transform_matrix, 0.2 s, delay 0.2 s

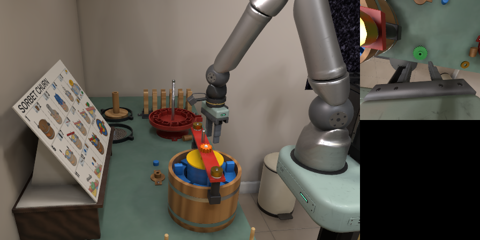R 330 -190 139, 0 0 -100, 26 -97 0, 43. Base. Camera 596 734 632, -14 -90 -41, -99 14 3
matrix: 0.966 0.258 0.001 0.330 0.258 -0.966 0.002 -0.190 0.001 -0.002 -1.000 0.139; gripper: 0.043
base: 0.000 0.000 0.000

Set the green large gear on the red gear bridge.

matrix: 0.966 0.259 0.003 0.330 0.259 -0.966 0.000 -0.190 0.003 0.001 -1.000 0.074
